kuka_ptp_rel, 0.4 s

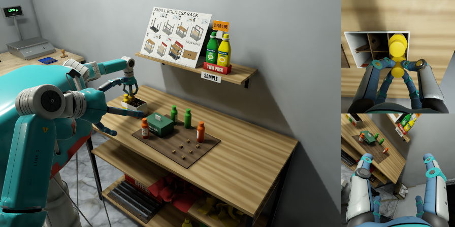R joints 69 40 -18 127 82 -77 110, 372 -33 560, 31 83 -46, 94 -33 4, 126, tips 0 -73 123, 72 0 123, 0 72 123, -72 0 123. L joints -36 59 48 51 68 -84 -45, -10 825 118, 3 -1 -100, -93 -38 -2, 19, tips 0 16 122, 17 0 122, 0 -16 122, -15 0 122. Torso joints 563. Base. Camera 675 -564 905, -25 81 -52, 96 28 -1

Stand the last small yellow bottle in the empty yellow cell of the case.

R: PTP_REL {A1 0.09, A2 -0.06, A3 -0.07, A4 -0.05, A5 -0.05, A6 -0.02, A7 0.05}
L: PTP_REL {A1 -0.07, A2 0.00, A3 0.04, A4 0.10, A5 0.03, A6 -0.06, A7 0.06}
L: GRIP(21.9)
L: SET_thumb({thumb_x 0.0, thumb_y 21.2, thumb_z 11.8})
L: SET_index({index_x 31.3, index_y 0.0, index_z 20.1})
L: SET_middle({middle_x 0.0, middle_y -32.2, middle_z 21.0})
L: SET_ring({ring_x -31.1, ring_y 0.0, ring_z 20.0})
